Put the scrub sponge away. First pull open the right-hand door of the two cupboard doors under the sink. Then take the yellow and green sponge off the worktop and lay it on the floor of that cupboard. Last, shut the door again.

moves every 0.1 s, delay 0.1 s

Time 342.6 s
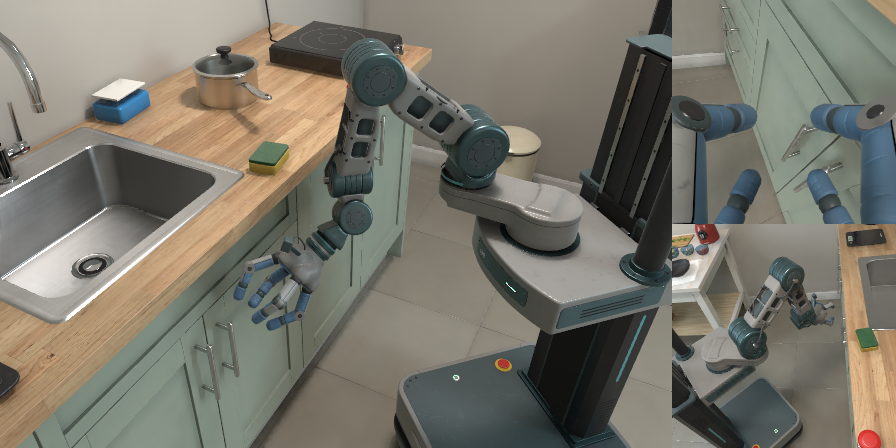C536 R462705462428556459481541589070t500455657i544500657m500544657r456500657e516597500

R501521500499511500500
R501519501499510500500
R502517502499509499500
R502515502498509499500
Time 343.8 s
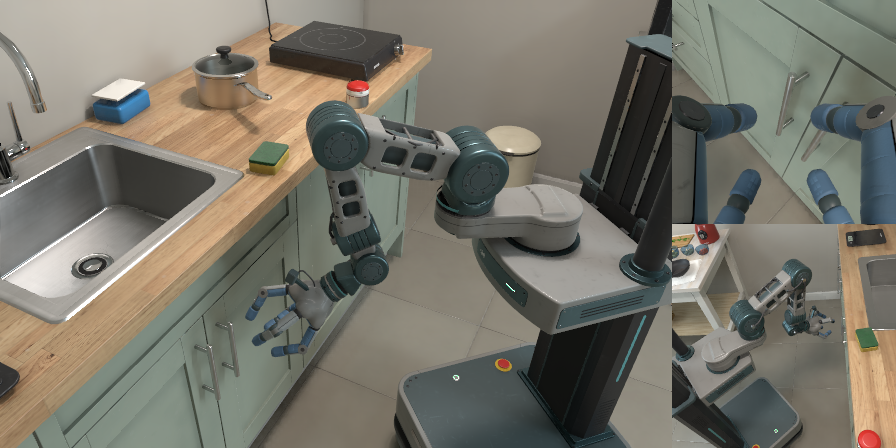C536 R464725465419556483515548586070t500455657i544500657m500544658r456500658e500617478

R505509505498508499500
R505510504498508499500
R504510503498508500500
R505509504497508500500
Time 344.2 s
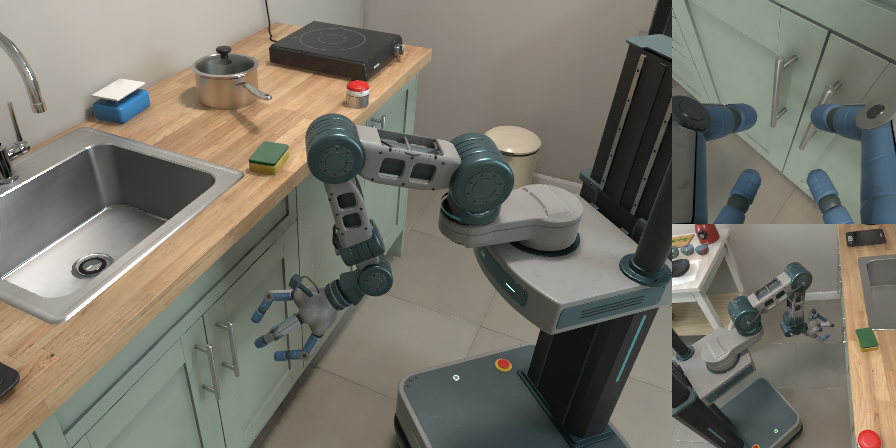C536 R466729467418556490525551582070t500455657i544500657m500544658r456500658e499622476

R505508505497507500500
R505508505498507500500
R505509505498508500500
R506508504497508500500
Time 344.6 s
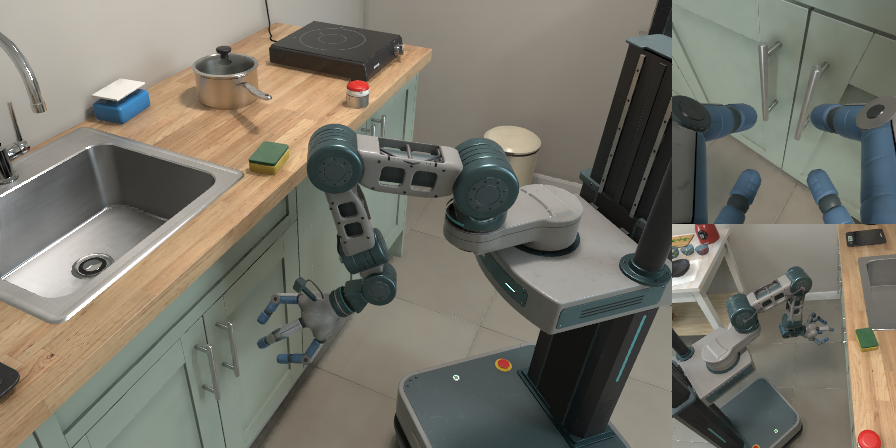C536 R468732469417556497534554577070t500455657i544500657m500544658r456500658e499627476

R506507505497508500500
R505507505497507500500
R505507504497507500500
R505506505498507500500
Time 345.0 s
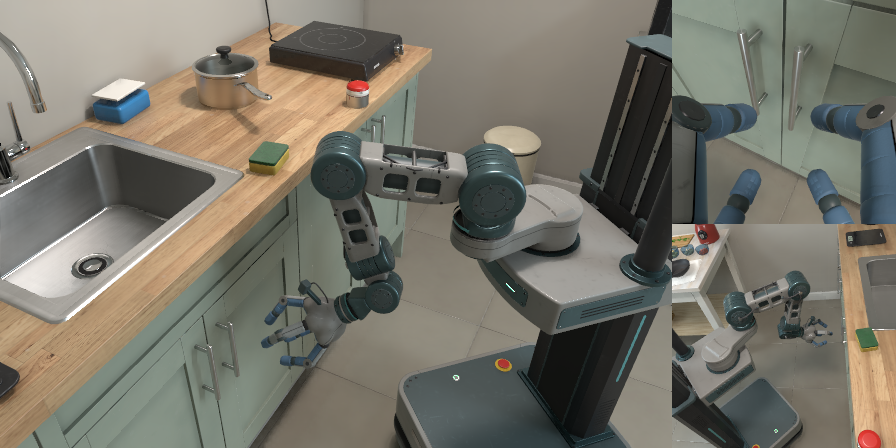C536 R471736471417556504542557570070t500455657i544500657m500544658r456500658e502631477

R504504503e508502498
R502501501499502500500e504500498
hold
hold
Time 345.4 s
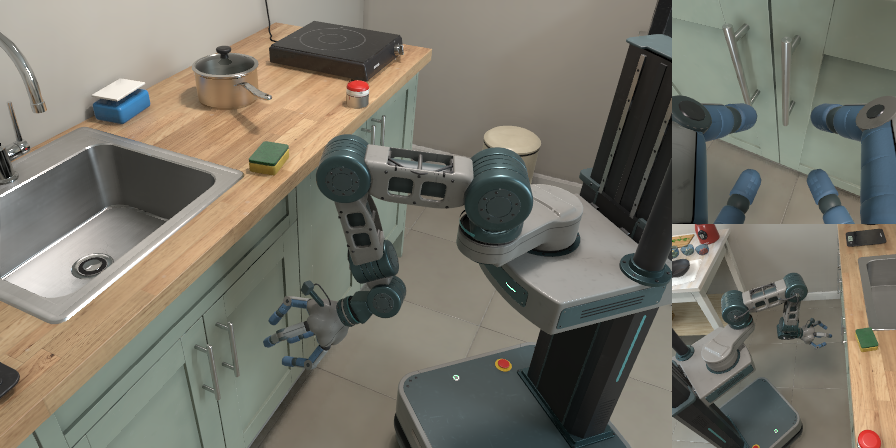C536 R472737472417556508546559566070t500455657i544500657m500544658r456500658e504633477

hold
R493502501500499499500t500505500i495500500m500495500r505500500
R486504502
R484505502t500505500i495500500m500495500r505500500
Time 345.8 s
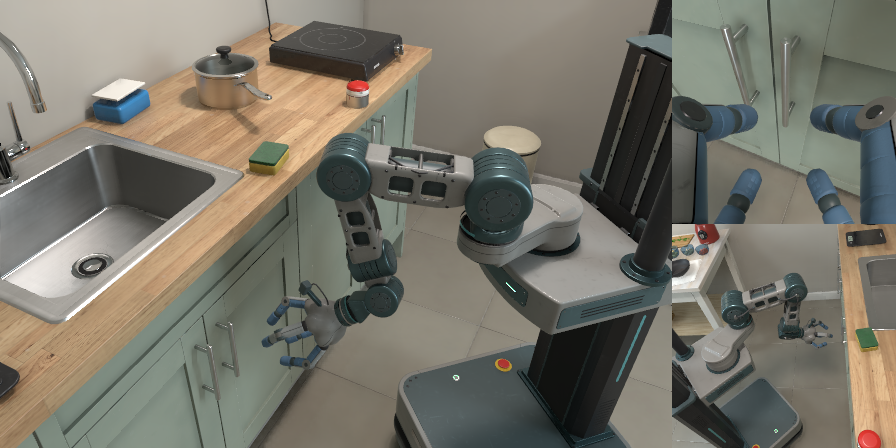C536 R470737473418556507546558567065t500458657i542500658m500542658r458500658e505633477

R485505501500500499500t500505500i495500500m500495500r505500500
R482505501t500505500i495500500m500495500r505500500
R477505503500499499500t500505500i495500500m500495500r505500500
R474505504500499498500t500505500i495500500m500495500r505500500
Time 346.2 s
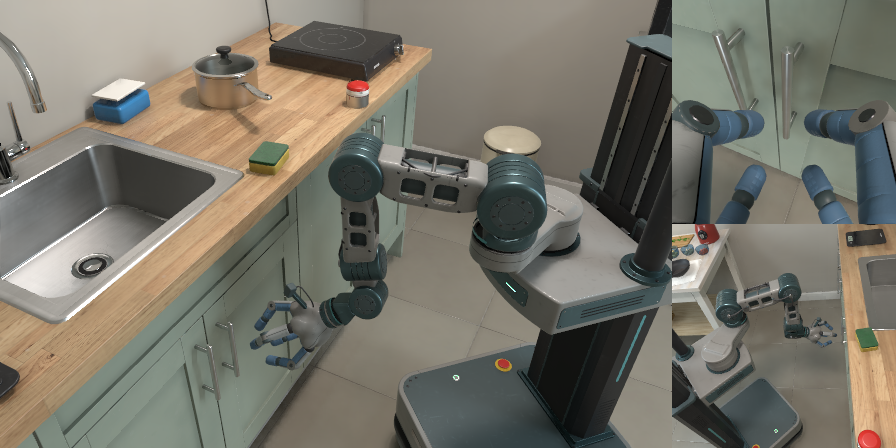C536 R462740473418557507546558567053t500464657i536500657m500536657r464500657e510632476

R473505505t500505500i495500500m500495500r505500500
R476503502501500499500t500505500i495500500m500495500r505500500
R479502502t500505500i495500500m500495500r505500500
R483501502t500505500i495500500m500495500r505500500
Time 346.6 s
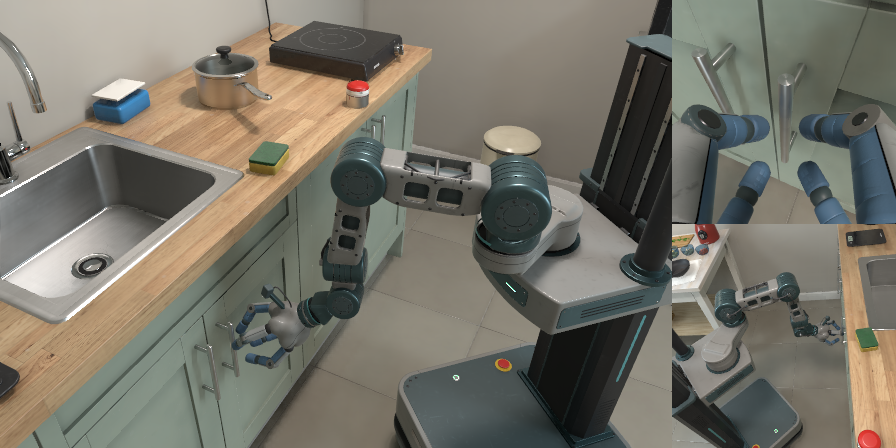C536 R451742475419558506546557568041t500470657i531500657m500531657r469500657e511632473

R486501502t500505500i495500500m500495500r505500500
R489500501t500505500i495500500m500495500r505500500
R492500500t500505500i495500500m500495500r505500500
R496500500t500505500i495500500m500495500r505500500
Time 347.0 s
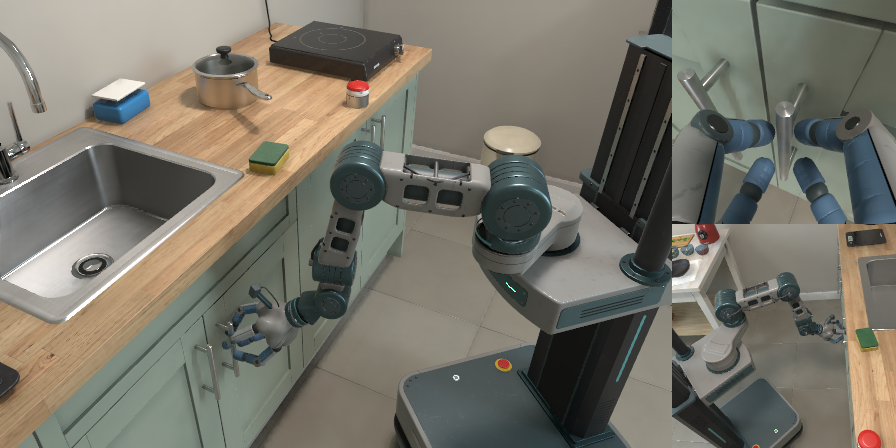C536 R446742475419559507547557568029t500477657i525500657m500525657r475500657e511633471

Rt500505500i495500500m500495500r505500500
Rt500505500i495500500m500495500r505500500
Rt500505500i495500500m500495500r505500500
Rt500505500i495500500m500495500r505500500
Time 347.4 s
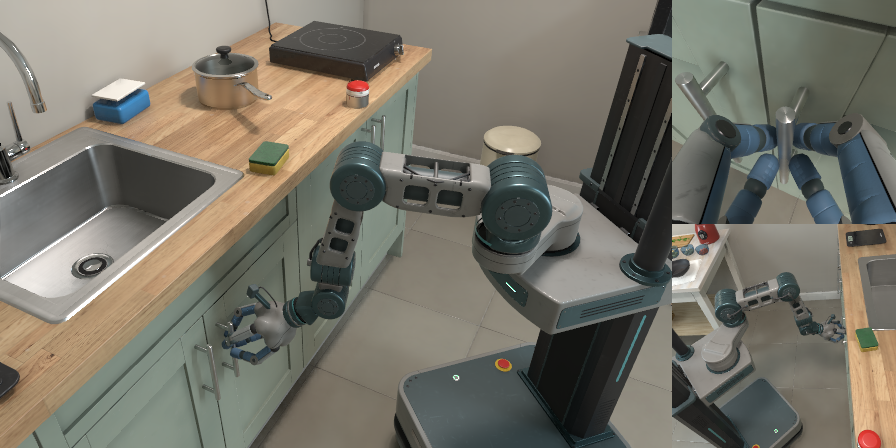C536 R445742475419559507547557568017t500483657i519500658m500519658r481500658e510633471

Rt500503500i495500500m500500499r505500500
Rt500505497i492500496m500491496r508500496
Rt500516490i476500485m500474485r524500485
Rt500525482i463500471m500461472r537500471
Rt500527481i460500468m500459468r540500468
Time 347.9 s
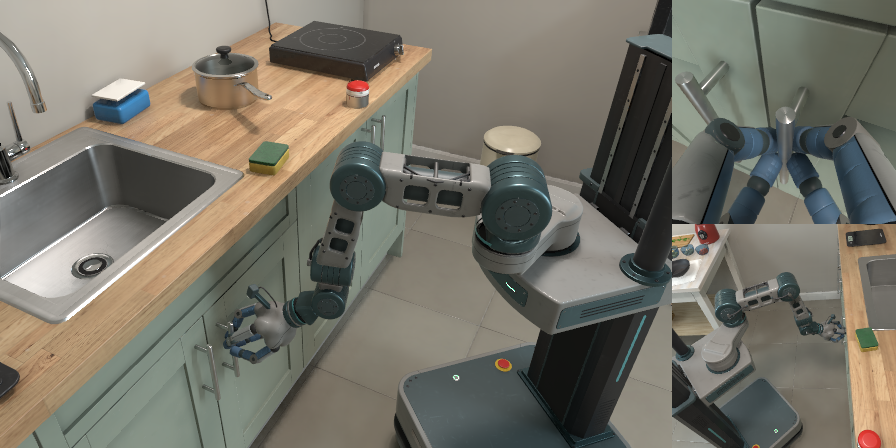C536 R445743475419559507547557568011t500486657i515500657m500517657r485500657e510633471

R500499500500500500500
hold
hold
R503499499500499501500
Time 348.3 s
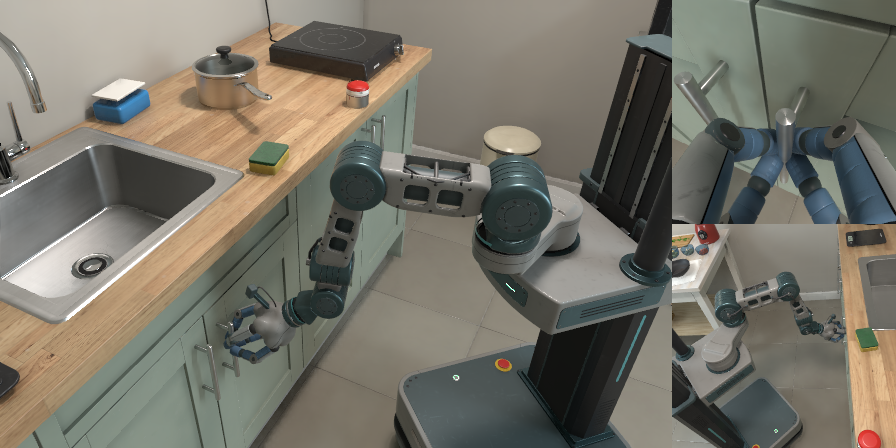C536 R445743475420560507548556567010t500487656i514500657m500516656r486500656e511633471

R505498499500498501500
R507498498499497501500
R508498498499497502500
R509498498500497502500
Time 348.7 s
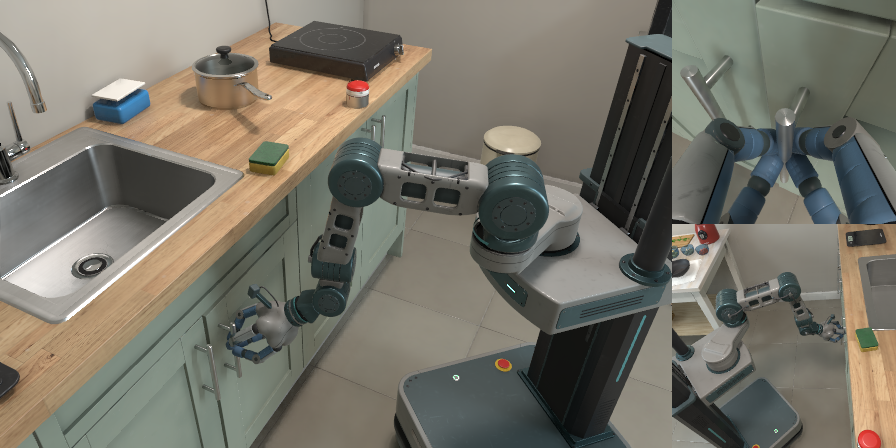C536 R446743475420560504546557568010t500487656i514500657m500516656r486500656e510632473

R510498498500497501500
R512498497500495500500
R515498497500494501500
R517498496499493501500
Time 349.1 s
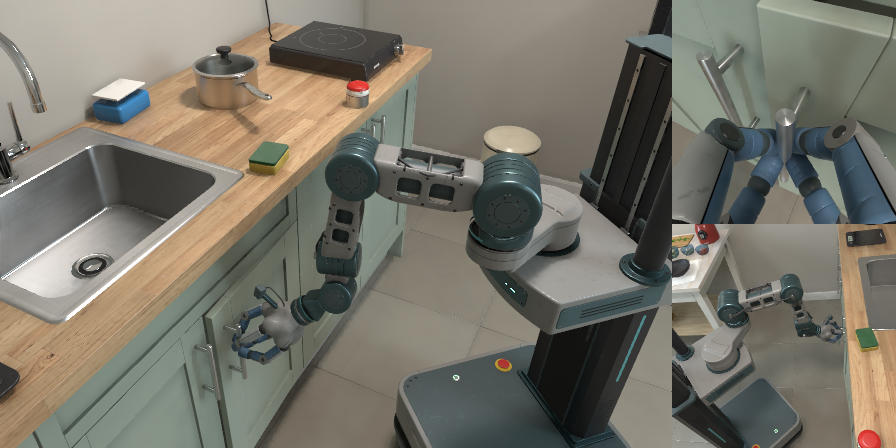C536 R450743474420560500542556571010t500487656i514500657m500516656r486500656e509632477

R518498497499493500500
R517498497500493500500e503508529
R517498498500493501500
R517498498500492501500
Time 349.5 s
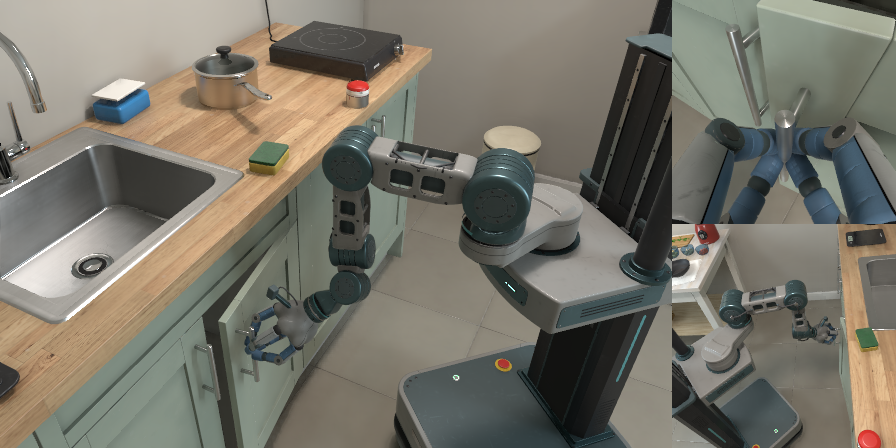C536 R457743472421561492536556575010t500487656i514500656m500516656r486500656e508634488

R518498499499492500500
R520498499499491500500
R523498499500490501500
R526498500500489501500
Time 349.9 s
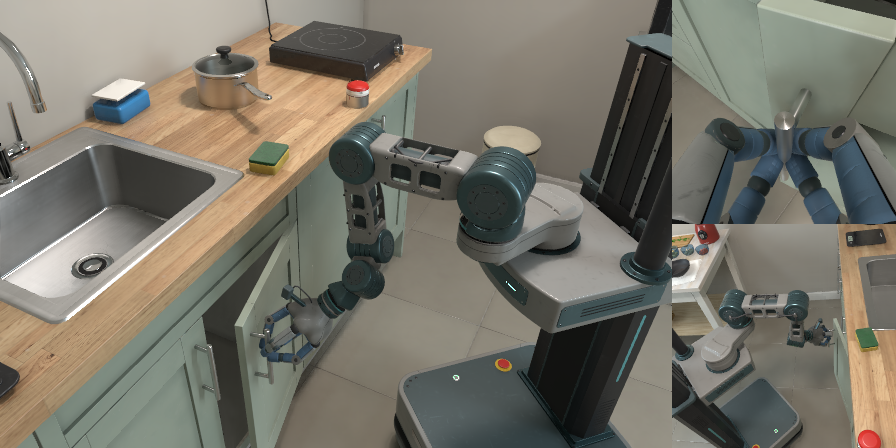C536 R466743470424563482528555579009t500487656i514500656m500516656r485500656e512637499

R530498501500488500500
R535498503500487500500
R539498505500486500500
R542498508500485500500
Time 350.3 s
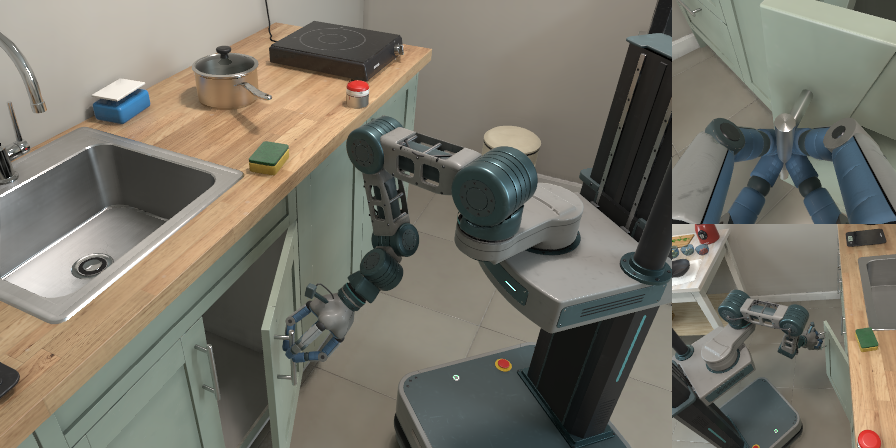C536 R480742470429564470514554583009t500487656i514500656m500516656r485500656e521641513

R545498510500484500500
R547498513500484500500
R547498516500485499500
R546498519501485499500
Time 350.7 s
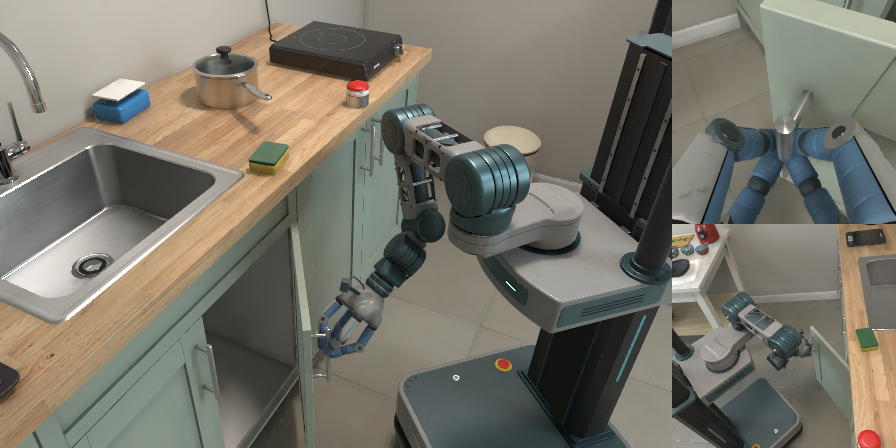C536 R499742473439565455496554584009t500487656i514500656m500516656r485500656e539641533

R545498522501485500500
R544498524500486500500
R542498526500487499500e535481510
R539498527500488499500
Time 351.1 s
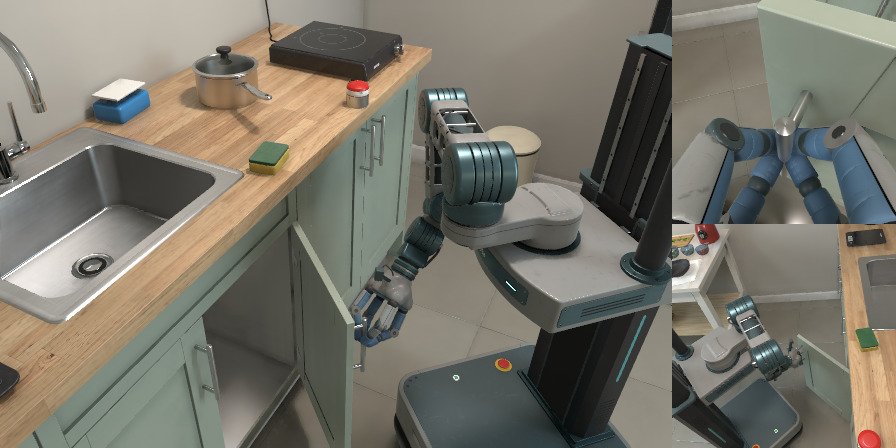C536 R519742480450566444479553582009t500487656i514500656m500516656r485500656e558636545

R535498528501490500500
R530498527500491500500t500525483
R527498527500492500500
R523498525500493500500
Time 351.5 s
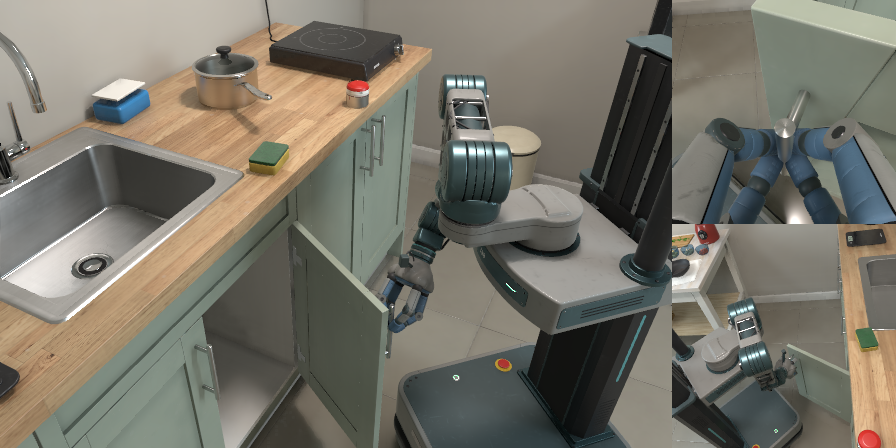C536 R534742491460567438467552579009t500487656i513500656m500516656r486500656e568630547

R520498524500495500500
R517498522499496500500
R514498520499496500500
R511498517500496500500
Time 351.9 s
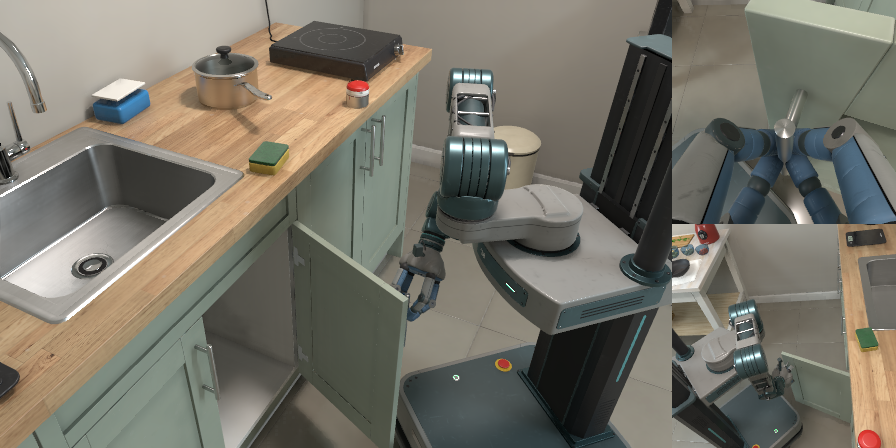C536 R542742499465567435461553576009t500487656i513500656m500516656r486500656e572628549

R508498514
R507498513500498501500
R506498512
R503498508499499500500
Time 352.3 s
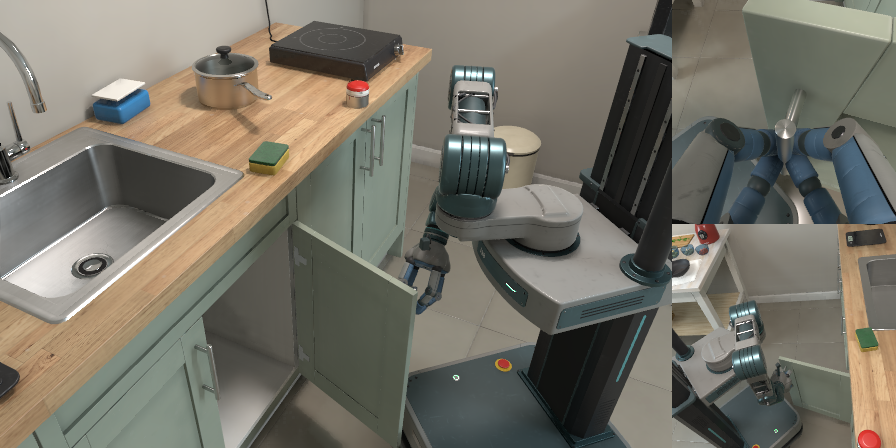C536 R547742504468568434457552574009t500488656i513500656m500516656r486500656e573627551

hold
hold
R500500500500500500500t500524484m499460469r539501468
hold
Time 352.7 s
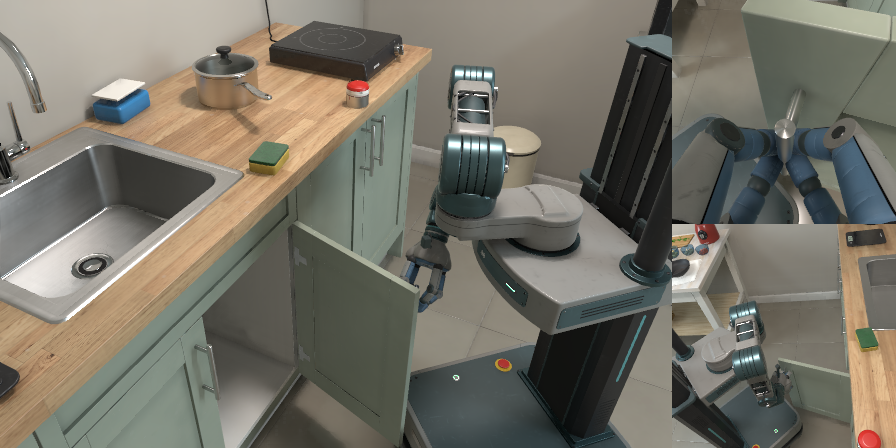C536 R547742505469568433457552573009t500488656i513500656m500516656r486500656e573627551

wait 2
Rt500521487i466501474m499465475r534501474
Rt500509495i485500491m500484491r516500491
Rt500499500i501500500m500501500r499500500
Rt500497500i503500500m500503500r497500500
Rt500496500i504500500m500504500r496500500
Rt500485500i515500500m500514500r485500500
Rt500478501i519500500m500520500r479500500
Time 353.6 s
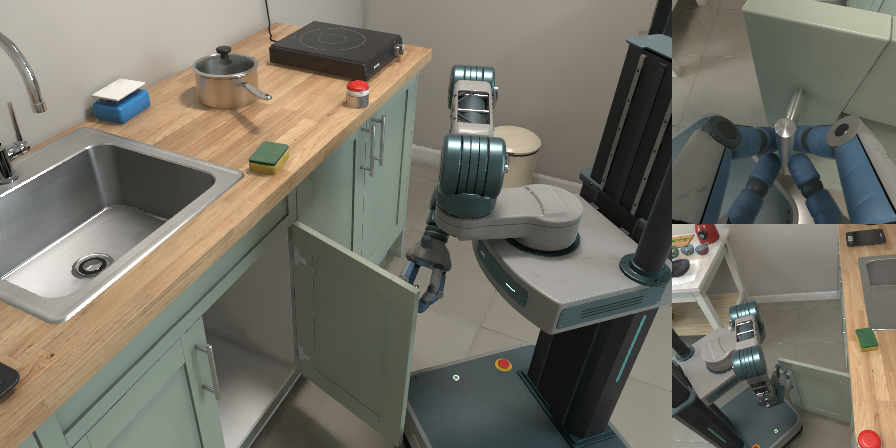C536 R547742506469568433457552573016t500484656i517500657m500519657r482500657e573627551

Rt500484501i515500500m500513500r485500500
Rt500494501i507500500r493500500
hold
hold
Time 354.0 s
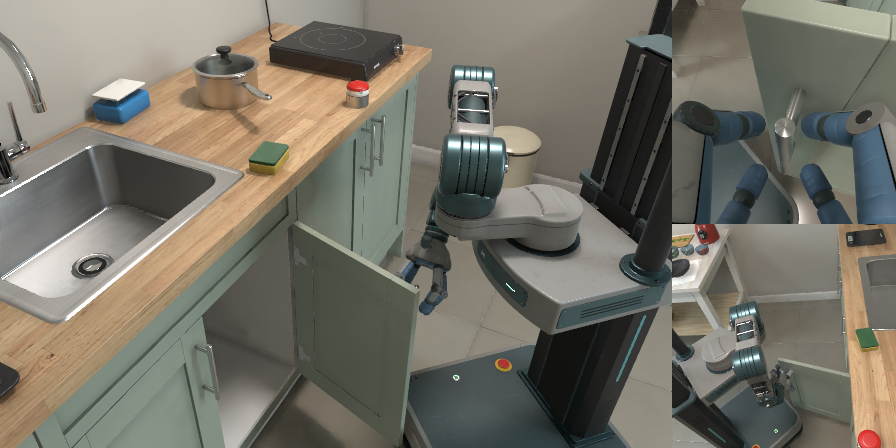C536 R547742506469568433457552573050t500465657i534500657m500535657r465500657e573627551

R500498502
R500497505500501500500r501500501
R502496507
R503495509
R504494511
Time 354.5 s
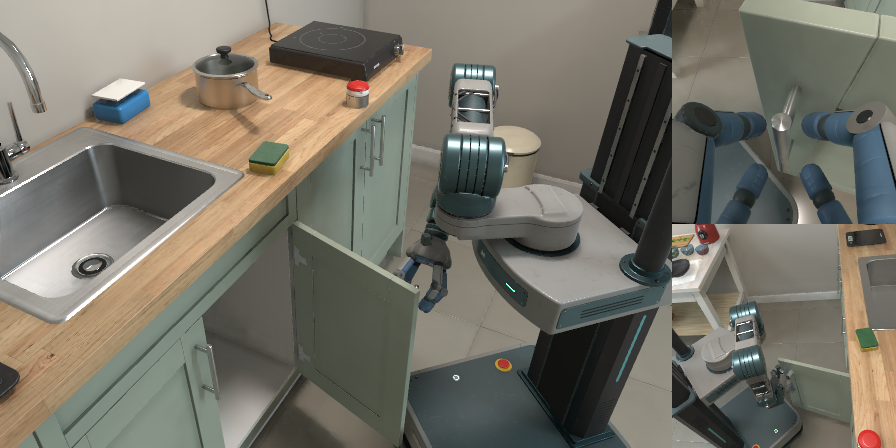C536 R548741507468568434457552574050t500466657i534500657m500535657r465500657e573626551

R505493513
R506487517499501502500
R505479520498502504500
R497468520499505507500
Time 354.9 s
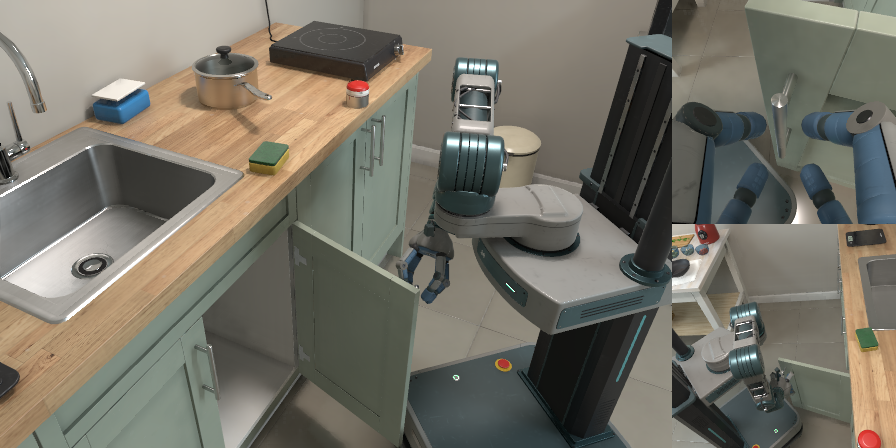C536 R550738513467567434457552574050t500466657i534500657m500535657r466500658e575622552

R486460517500508509500
R475457511501511509500
R466458506503512507500
R462460505504513506500
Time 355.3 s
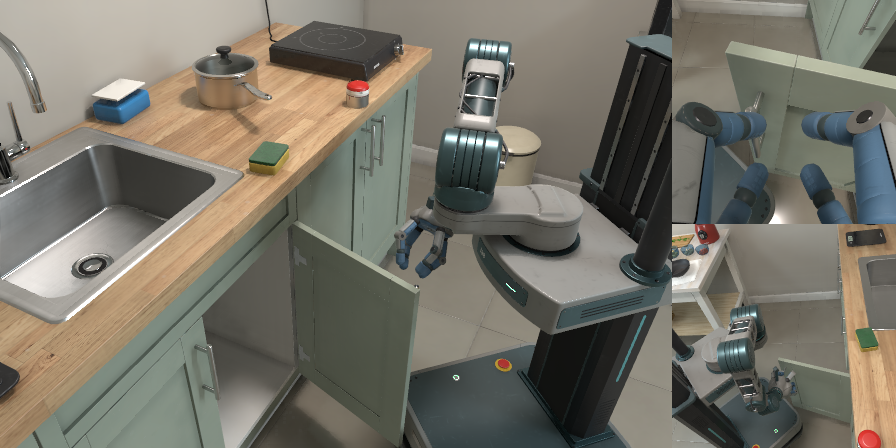C536 R544722520453563438460547578050t500466657i534500657m500535657r466500658e579611550

R461461506505514506500
R462461509505514506500
R462460511506513506500e490471472
R463460512506513506500e489475465
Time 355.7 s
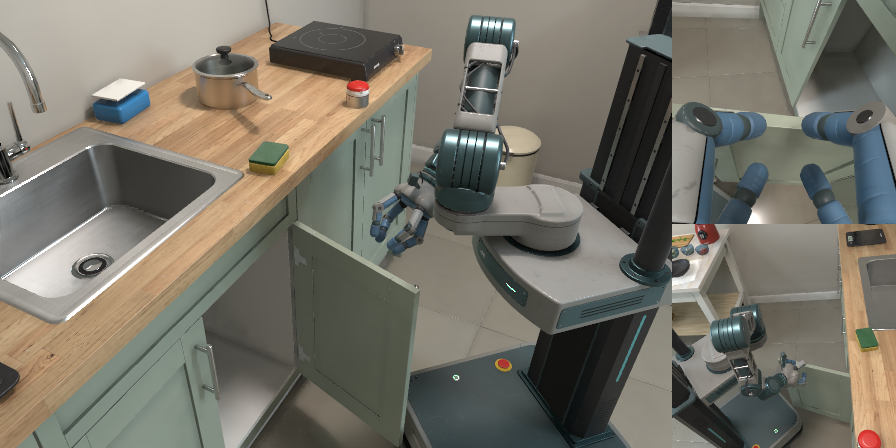C536 R528706524439564453472539588050t500466657i534500657m500535657r466500658e576596541

R464460513506513506500e488481463
R465460515506512507500e490481464
R466459516507512506500e489482463
R466459515507513506500e489481462
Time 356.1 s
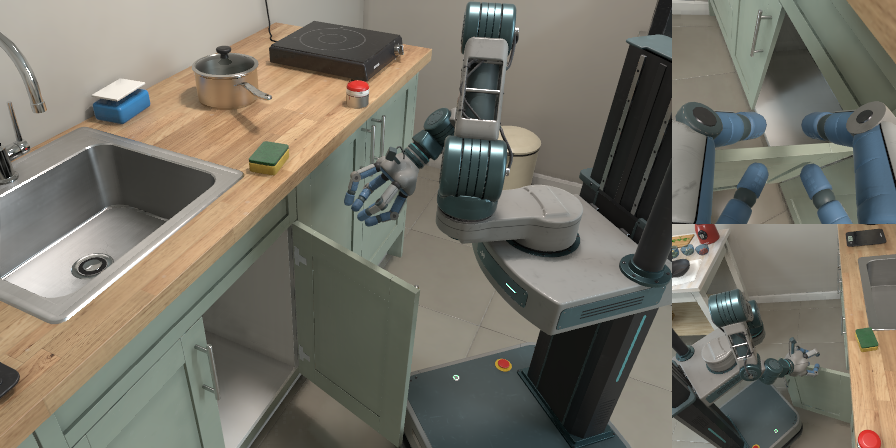C536 R513689530428562470486529595050t500466657i534500657m500535657r466500658e570587526

R466459514508514506500e489482460
R466459513508514505500e489482456
R466459512509514503500e489483452
R468462509509514502500
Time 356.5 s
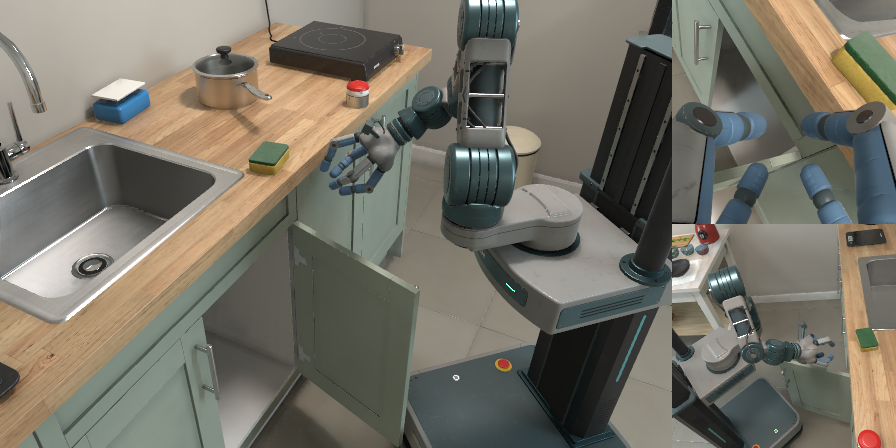C536 R499672537421560491503518598050t500466657i534500657m500535657r466500658e565579508

R471465507508513502500
R476469505507512502500
R479473504507511501500
R482478502506509501500
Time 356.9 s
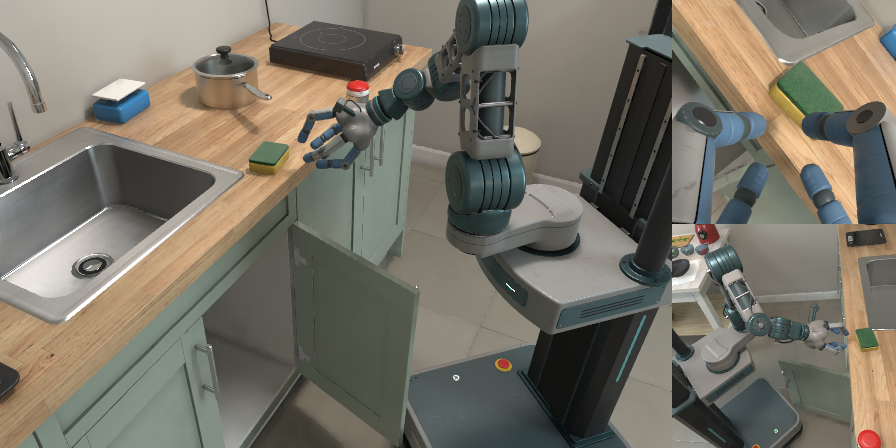C536 R487657541420559513520507598050t500466657i534500657m500535657r466500658e563573490

R486482501505508501500
R492489501503505500500
R497495500
hold
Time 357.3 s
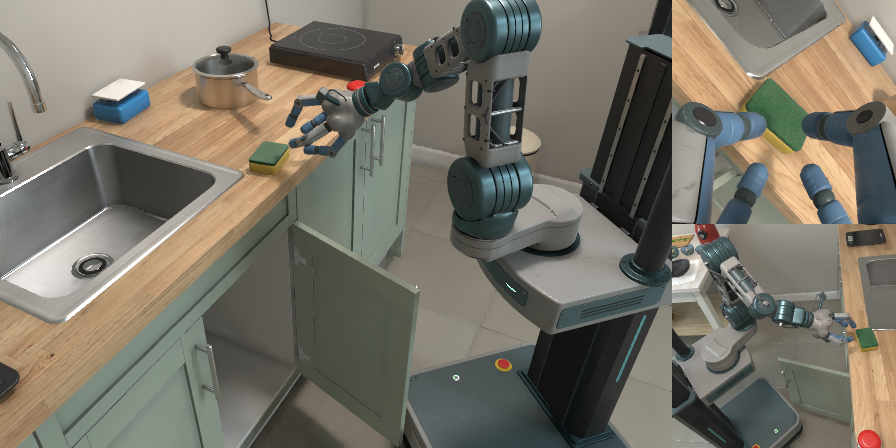C536 R481650542422557525531501595050t500466657i534500657m500535657r466500658e563572480

hold
hold
Rt500480500i513500501m500513501r507500501
Rt500474502m500518503r513500497
Rt500473501i513500501m500518502r517500494
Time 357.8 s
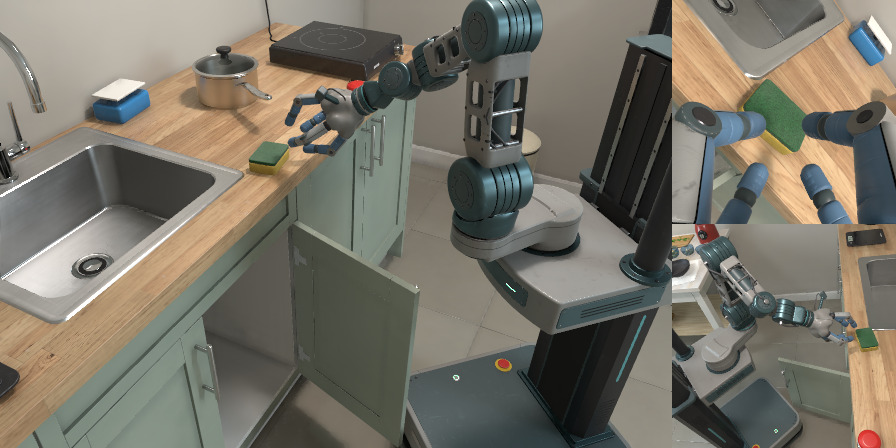C536 R481650542422557525531500595056t500462658i536500657m500537657r467500658e564572480

Rt500480499i513500500m500518501r517500493
Rm500515499r516500492
Rm500514498r515500491
Rm500511498r515500490
